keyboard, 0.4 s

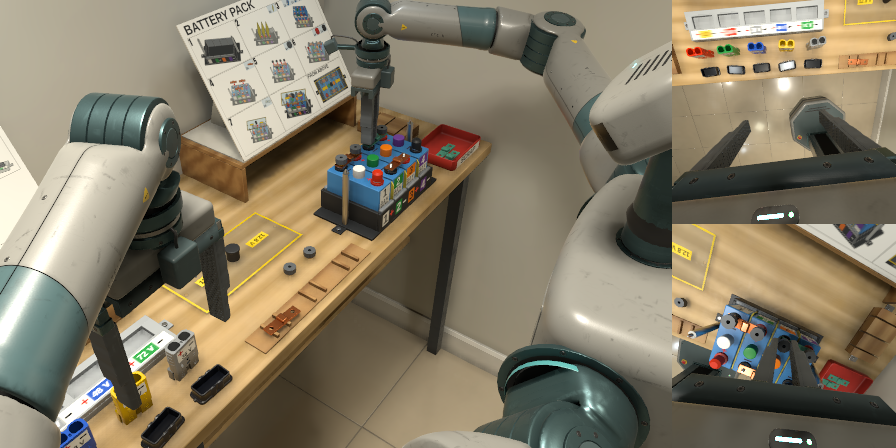R 74 670 1165, 0 100 0, 33 0 94, 22. L -169 511 432, 0 100 0, 53 0 85, 128. Base. Camera 803, 0 62 79, 100 0 0

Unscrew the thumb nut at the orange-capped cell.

R> w1 e9 z15
